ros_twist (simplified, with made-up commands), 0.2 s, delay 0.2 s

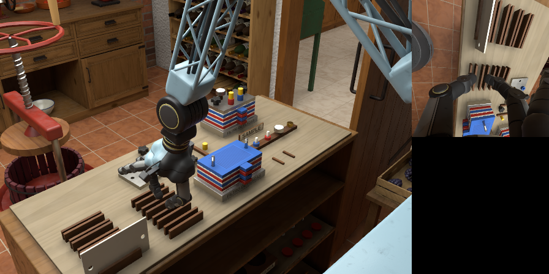R 668 120 162, 26 5 -96, 95 15 27, 15, tips 0 -20 176, 30 125 157, 0 18 178, -30 125 157. Base. Camera -8 564 810, 65 -56 -51, -66 -75 -1

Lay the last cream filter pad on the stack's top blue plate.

twist: {linear: {x: 0.016, y: 0.186, z: -0.004}, angular: {x: -0.06, y: 0.53, z: -0.23}}
gripper: {position: 0.015}
thumb: {thumb_x: 0.000, thumb_y: 0.000, thumb_z: 0.000}
index: {index_x: 0.000, index_y: 0.000, index_z: 0.000}
middle: {middle_x: 0.000, middle_y: 0.000, middle_z: 0.000}
ring: {ring_x: 0.000, ring_y: 0.000, ring_z: 0.000}
cmd_vel: {linear: {x: 0.000, y: 0.000}, angular: {z: 0.00}}
